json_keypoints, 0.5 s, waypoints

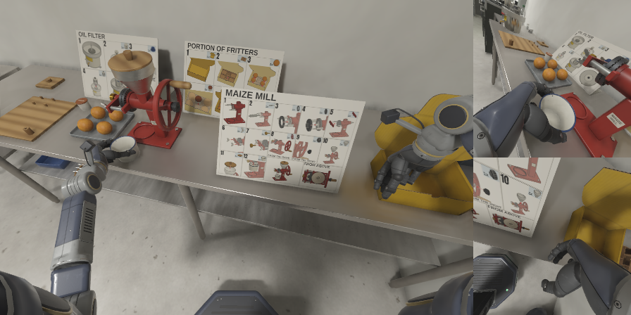R 386 -384 964, -50 29 -82, 70 -41 -58, 42, tips 15 18 124, 24 75 125, 6 76 125, -10 40 66, -21 39 59. L 621 427 870, 78 -42 -47, -48 -88 0, 80, tips 14 1 125, 24 -95 126, 6 -93 125, -10 -40 60, -21 -39 55. Base. Head 0 50. Camera 110 0 1423, 64 0 -77, 0 -100 0
{"right": {"points": [445.5, -418.6, 1061.7, 363.5, -370.9, 981.8, 407.5, -396.7, 945.7], "thumb": [14.8, 18.0, 124.3], "index": [23.6, 75.4, 125.2], "middle": [6.2, 75.6, 125.0], "ring": [-9.9, 40.1, 66.2], "little": [-21.5, 39.5, 59.4]}, "left": {"points": [528.0, 477.3, 926.2, 597.3, 382.9, 869.9, 645.0, 470.5, 870.0], "thumb": [14.3, 0.9, 124.8], "index": [24.4, -94.7, 125.6], "middle": [6.4, -93.1, 125.3], "ring": [-9.9, -40.2, 60.2], "little": [-21.1, -39.4, 54.6]}, "base": [0.0, 0.0, 0.000], "head": [0.002, 0.871]}

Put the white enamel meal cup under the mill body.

{"right": {"points": [445.5, -418.5, 1061.8, 363.5, -370.8, 981.8, 407.5, -396.6, 945.8], "thumb": [15.0, 18.0, 124.3], "index": [24.4, 75.3, 125.2], "ring": [-10.0, 40.1, 65.6], "little": [-20.9, 39.6, 58.9]}, "left": {"points": [555.3, 467.0, 969.0, 631.3, 381.9, 912.7, 669.1, 457.8, 912.9], "thumb": [17.3, -39.5, 121.0], "index": [22.8, -70.9, 125.6], "middle": [6.1, -75.0, 123.3], "ring": [-9.9, -41.2, 57.1], "little": [-21.5, -41.3, 50.7]}}
